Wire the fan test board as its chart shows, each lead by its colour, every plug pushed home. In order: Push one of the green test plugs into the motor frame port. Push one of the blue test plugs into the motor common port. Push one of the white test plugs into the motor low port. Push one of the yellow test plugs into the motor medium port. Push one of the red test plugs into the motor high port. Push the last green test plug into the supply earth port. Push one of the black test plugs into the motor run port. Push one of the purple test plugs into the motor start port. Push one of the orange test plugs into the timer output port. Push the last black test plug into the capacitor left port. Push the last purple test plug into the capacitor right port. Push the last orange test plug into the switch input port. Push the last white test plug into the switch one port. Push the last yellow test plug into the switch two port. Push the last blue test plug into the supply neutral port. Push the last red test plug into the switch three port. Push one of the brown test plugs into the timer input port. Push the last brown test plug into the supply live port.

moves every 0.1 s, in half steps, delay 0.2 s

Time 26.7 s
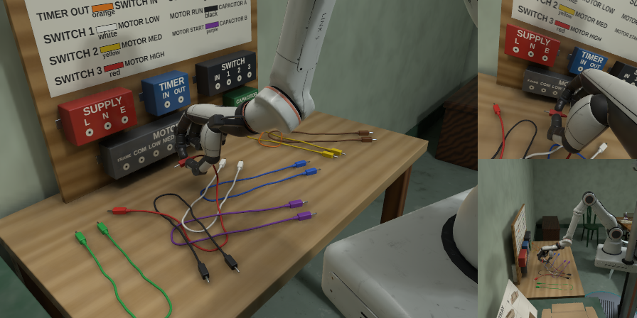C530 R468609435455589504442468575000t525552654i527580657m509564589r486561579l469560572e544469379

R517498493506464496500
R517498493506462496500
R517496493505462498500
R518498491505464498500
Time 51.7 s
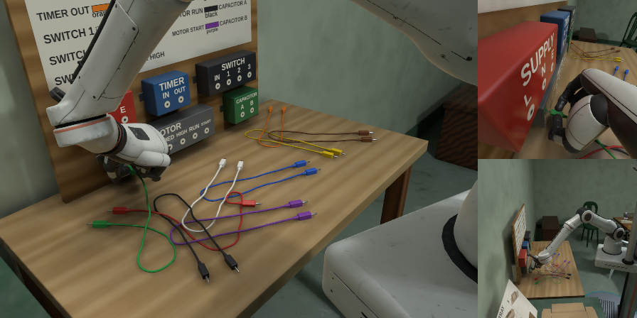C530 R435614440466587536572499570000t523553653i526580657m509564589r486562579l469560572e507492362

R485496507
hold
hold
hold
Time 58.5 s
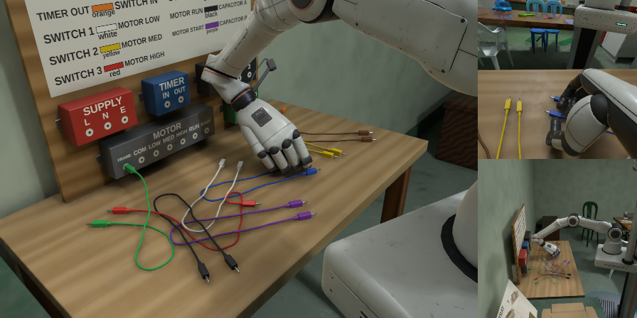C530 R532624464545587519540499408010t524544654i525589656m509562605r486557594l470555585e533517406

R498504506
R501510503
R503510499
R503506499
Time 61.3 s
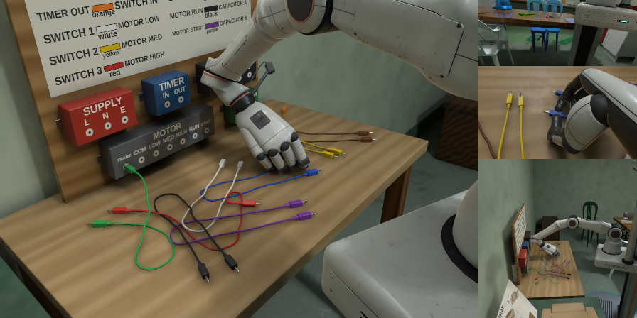C530 R532626466545587519540499409000t525551654i526579656m509563589r486560580l469559572e533521407

R503472499
R498470499501496503500
R494474500501490509500
R487472502502482513500t502509496i502490495
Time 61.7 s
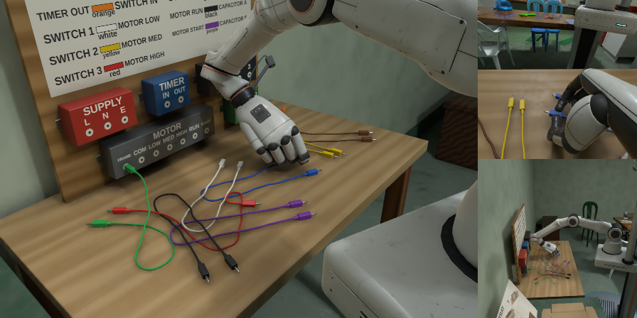C530 R532621466544588520542500409000t525551654i526579656m509564588r485561579l469560572e534516406

R485468501504478518500
R481466500505474523500t502511495i502488494m500500501
R480466497505472523500t502514494i503487492
R480468497505472523500t502516493i503485491
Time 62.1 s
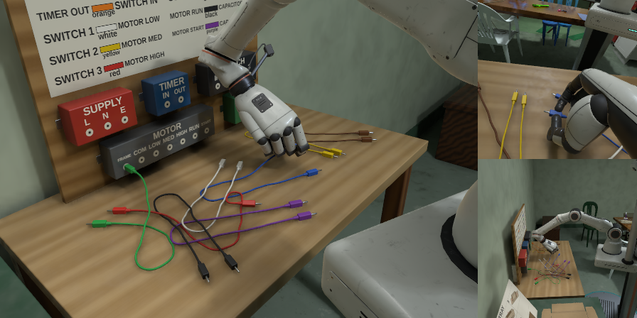C530 R527615467528592528555509417000t525551654i526579657m509564588r485561579l469560572e535501401

R482474496505472523500t502518491i502483489
R482480496505472523500t503519490i502481488
R482482496507474523500
R483486494506474525500
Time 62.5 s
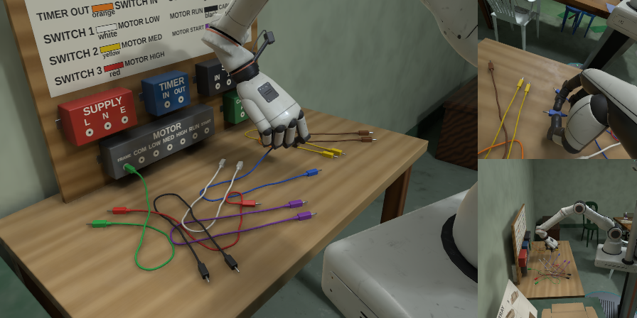C530 R522611467505593536569522431000t525552654i532578656m509564589r485561579l469560572e539485393

R484490492506472525500
R482492492507472523500
R482492492507472523500
R482496492507472522500
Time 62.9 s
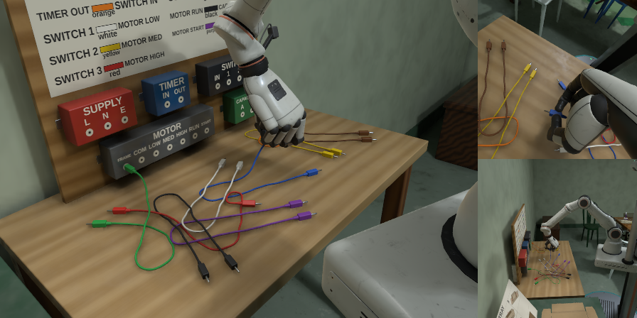C530 R516609466481590539576538448000t525551654i526579656m509564589r485561579l469560572e544475387

R484498492509472522500
R482498490509472522500
R483498488509472522500
R479498487511472523500
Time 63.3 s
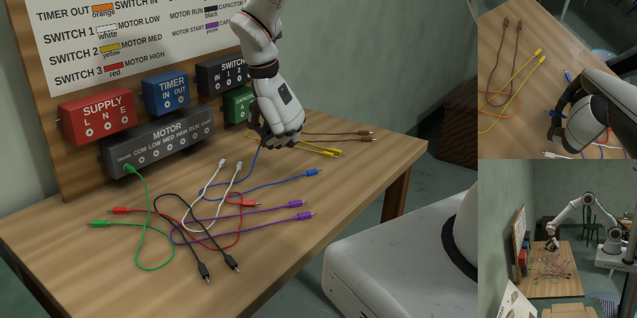C530 R510609464458583537578554468000t525551654i526579656m509564589r485561579l469560572e549468382

R477500486512472521500
R474502483512470519500
R473502480515470518500
R471500479518472517500
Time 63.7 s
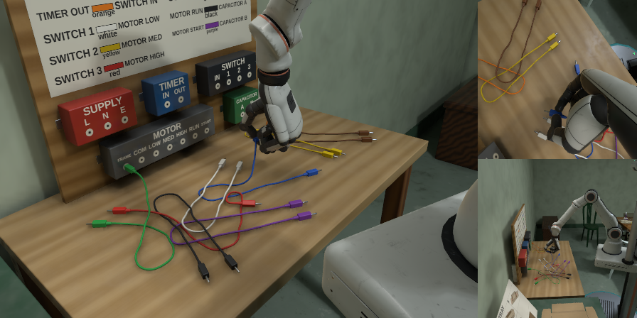C530 R502609460436570532572569493000t525551654i526579656m509564589r485561579l469560572e552465378

R465500478518472515500
R464500477518472510500
R465500479518476504500
R465498479516480501500
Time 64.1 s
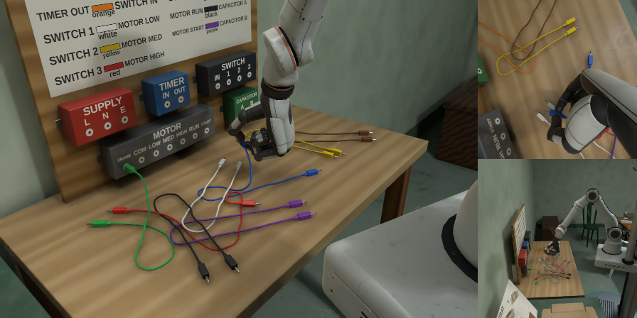C530 R494609456425560526565575514000t525551654i526579656m509564589r485561579l469560572e552463377

R472498484512488502500
R484500490506494500500
R490498492504494499500
R489496494504496499500t502517491i503484490m500500499
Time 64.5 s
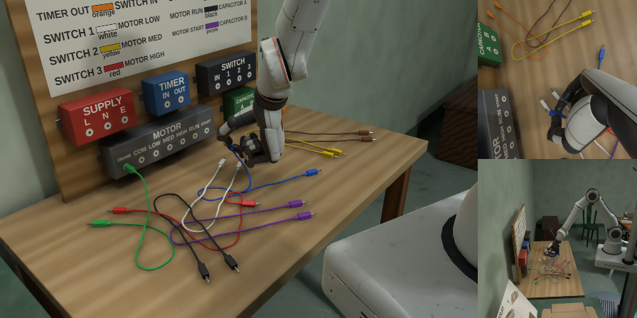C530 R488609452422557524562573527000t525551654i526579656m509564589r485561579l469560572e550464376

R489496494504496501500t502512494i503488493m500500498r500501499l500500499
R491498495503496499500t502508496i502492495
R491498495504496499500
R489496494504496501500m500500501l501500501
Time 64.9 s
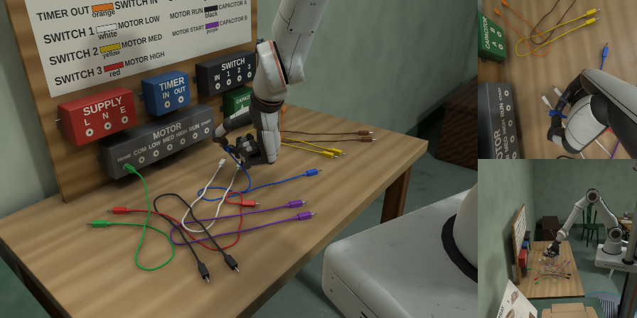C530 R486609451421557523561572531000t525551654i527579656m509564588r486562578l468560571e549464375

R490496492504496499500
R492498493
R492498493505496498500t501508497r500500501
R481498489509494493500
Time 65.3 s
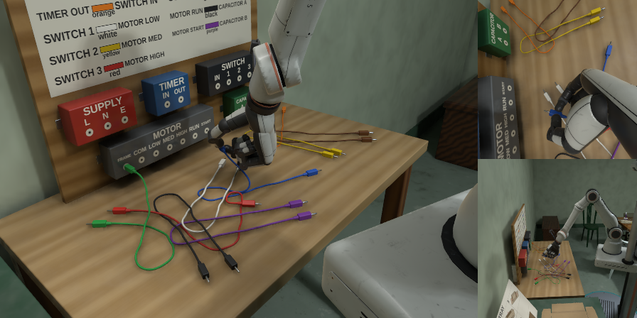C530 R483609450420557522560571536000t526551654i527579656m509564588r486562578l468560571e548464375

R471498486511492491500
R463498483513490487500t501510496i501490495
R456494481513488486500t502512494i502488493
R446492477516486484500t501516492i503484491
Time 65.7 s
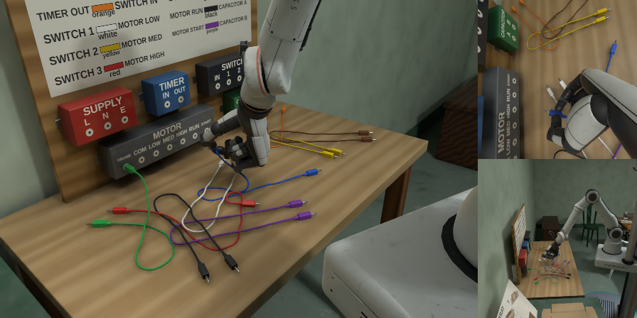C530 R478608448422558521561566544000t525551654i526579656m509564588r486562579l469560572e545464373

R440492477515486482500t502518491i504482490
R438490478513486479500t502520490i504480488
R434486482514486477500
R430484482513484475500t502516492i504484491r500500499
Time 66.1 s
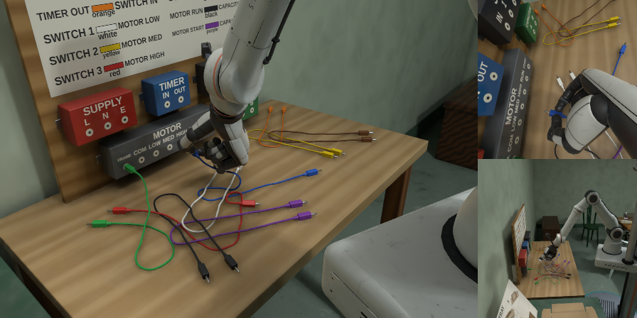C530 R465607443428566520563551558000t525551654i526579656m509564588r486562579l469560572e537466368

R430480482511484474500t501513494i502487493m500500499
R439482485508488475500t501515493i498485491
R455502495505492485500t502514494i495487493
R472530507t503515493i502484491m500500501
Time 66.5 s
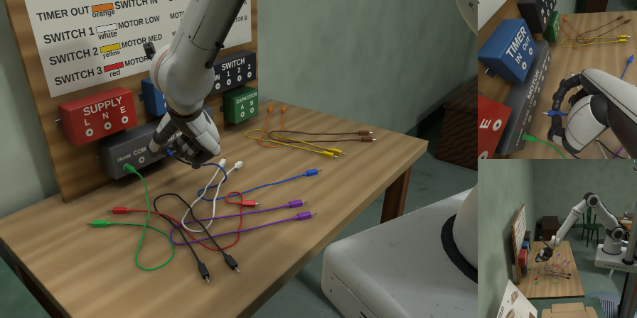C530 R450604440441578520564531570000t523552654i526579657m509564588r486562579l469560572e529469364

R485542514t504517492i504483490
R491536514t503516493i503484491
R495526509t504518492i504482490
R499516504t504520490i504480488
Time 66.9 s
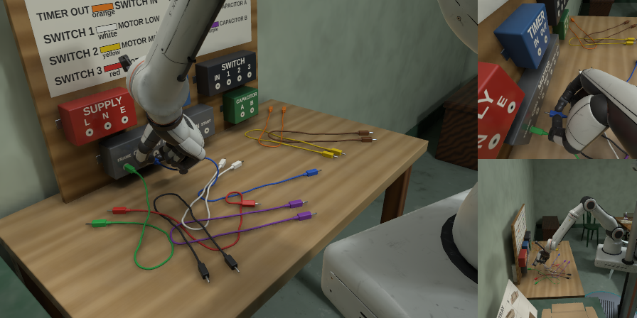C530 R446613443441579519564531570000t523552654i526579657m509564589r486562579l469560572e523476368

R500508500500500500500t504521489i504479487
Rt504517492i504483490m500500499
Rt503512495i502487493m500500498r499501498l500500499
Rt503510496i502489494m500500499r499500499
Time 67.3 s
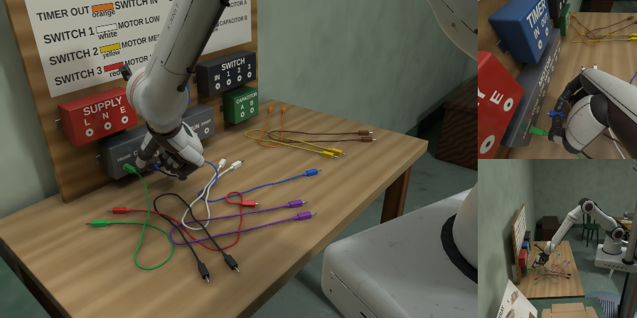C530 R445615443441579519564531570000t523552654i526579657m509564588r486562579l469560572e521478369

Rl501500500
R501496503497502497500m500500501r500500501
R500492506493504491500
R497490508487504487500m500500501l501500501
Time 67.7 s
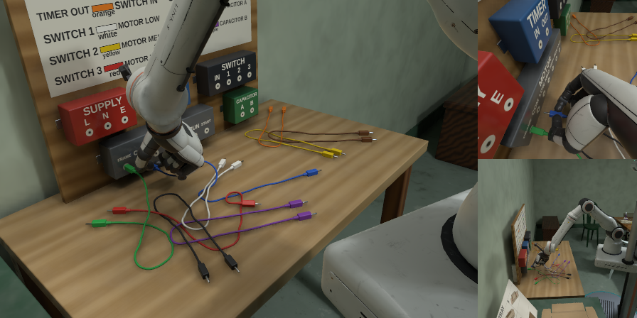C530 R445614443443580518565531569000t523552654i527579657m509564588r485562579l469560571e521478369

R496492507486504487500t503512495i502487493
R494494506491504490500t503514494i503485492
R493496508t503516492i503483490
R493498508t503517492i502483490
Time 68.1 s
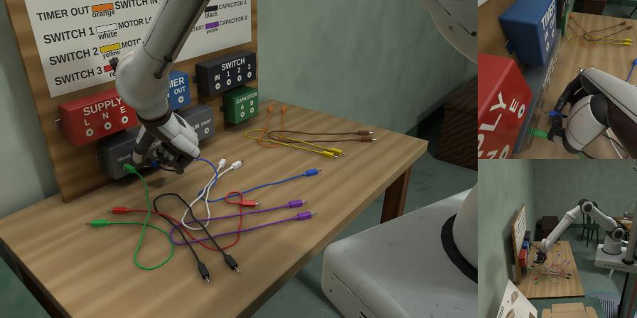C530 R444613445450585514570530565000t524552654i528579657m509565588r485562579l469560572e520480370

R496498507t502513494i499487492r500500499
R499500504t503510496i501489494
R499500502t503511495
R501502503
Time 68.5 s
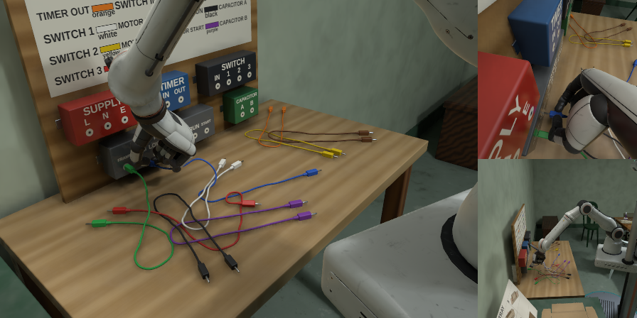C530 R443614446450586514570530565000t523551654i526579658m509565588r486562579l469560572e519482371

R502502501
R502500501
R500500500
R499498502
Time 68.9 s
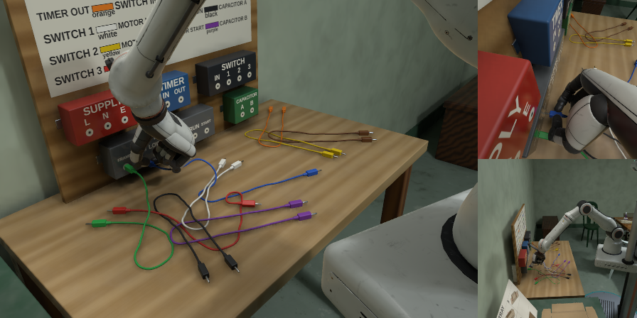C530 R443614447450585514570530565000t523552654i527579658m509565588r486562579l469560572e519482371

R497494503t503513494i502486492
Rt503515493i502484491
Rt504517492i503482490
R500496500t504520491i504480488
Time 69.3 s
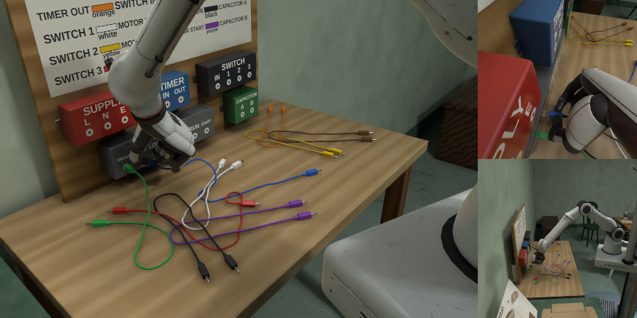C530 R442614447450586514570530565000t522552654i526579658m509565588r486562579l469560572e519482371

Rt505522489i505478486
hold
R499496502
R497498501
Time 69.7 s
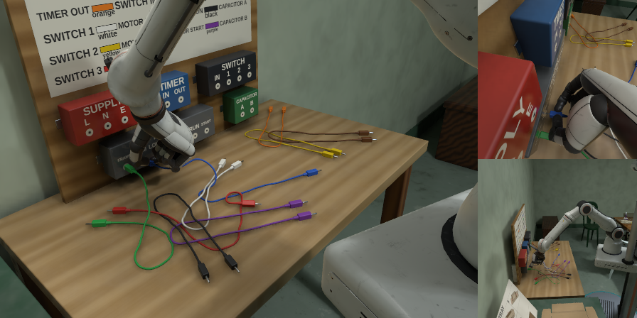C530 R442614447450585514570530565000t522552654i526579658m509565588r486562579l469560572e519482371

R495498502
hold
R497498501
hold
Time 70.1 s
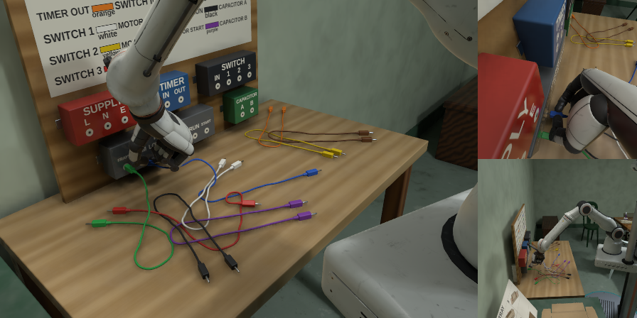C530 R442614447450586514570530565000t522552654i526579658m509565588r486562579l469560572e519483371

hold
R500498500i505479486m500499501r500499501
R501498498t505513493i503487491m500497504r500499502l501499502
Rt503501498i500501496m500498511r500498506l502497508
Rt502494501i499508499m500497512r500497512l502495509
R503496499500496500500t502493501i499509500m500500505r500497510l501498509
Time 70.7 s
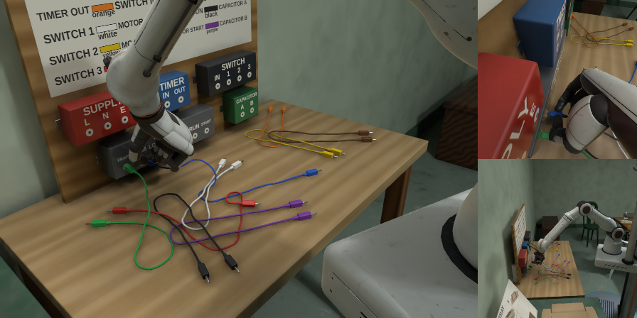C530 R442614447450585514570530565000t523552654i526580657m509562594r486560582l469558575e519483371

R503498497500494500500t501493502i499507501m500499505l500499505
R504500495500494500500t501498500i500502500m500500503r500500503
R504500495500494500500r500500502l500500501
R503498497t500501500i500499500m499501502
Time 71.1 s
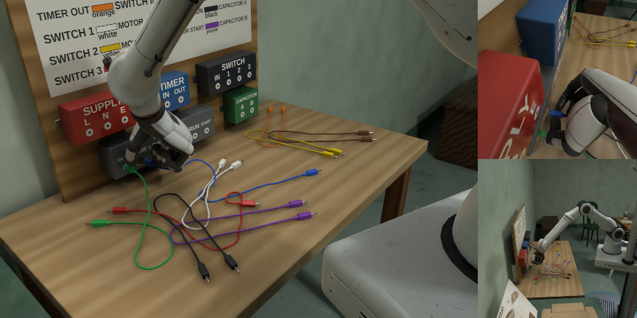C530 R441614447450586512567530568008t525545655i525589657m509560603r486557593l470555584e519482371

Ri500499500
Rm500501502
hold
Rt499502500i500497500m500501501
Rt499505500i500495500
Ri501495500
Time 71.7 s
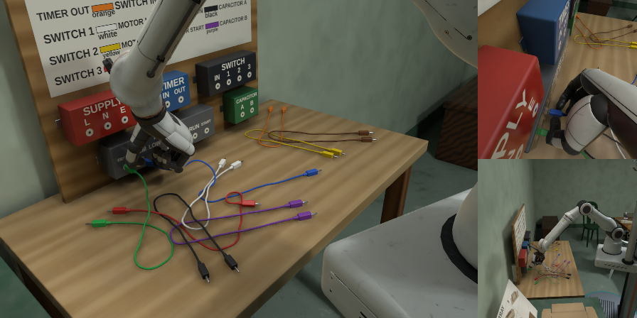C530 R442614446450586512567530568007t524546655i525588657m509561605r486557594l470555584e519482371

Rt501504500i501495500
Rt501503500i501494500
Rt500503499i499500499
Rt500499499i500498499
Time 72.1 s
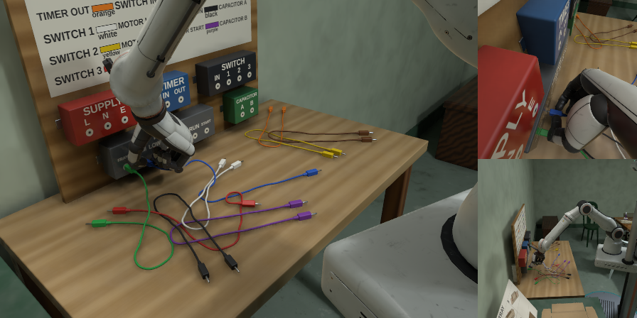C530 R442614446450586512567530568000t524551655i526582658m509562605r486557594l470555584e519482371

Rt501507496i502490495m500500498r500500498l501500498
Rt502515492i503483491m500499495r500500496l501501496
Rt503521489i504479488r500500496
Rm500500495r500500496l501501496
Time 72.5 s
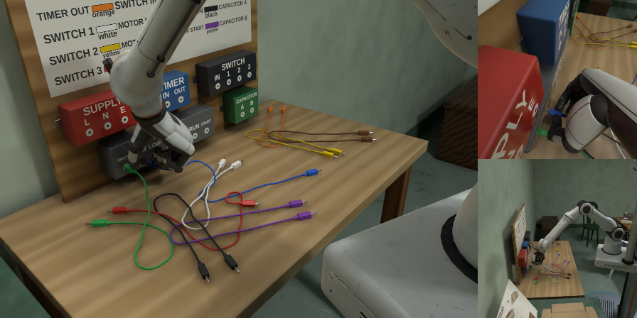C530 R442614446450586512567530568000t525552654i526580656m509562603r486557591l470556582e519482371

Rm500500495r500500496l501501497
Rm500500496r500501496l501501497
Rm500500496r500501496l500501497
Rm500500496r500501496l500501497
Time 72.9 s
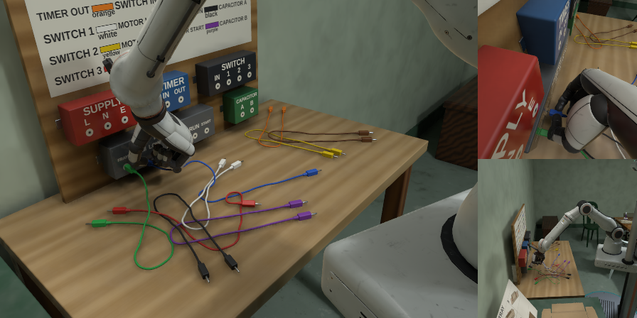C530 R442614446450586512567530568000t525553654i526580657m509561597r486558586l470557578e519482371

Rm500500496r499501496l500501497
Rm500501496r499501496l500501497
hold
R500496500m500502498r500502498l500501499
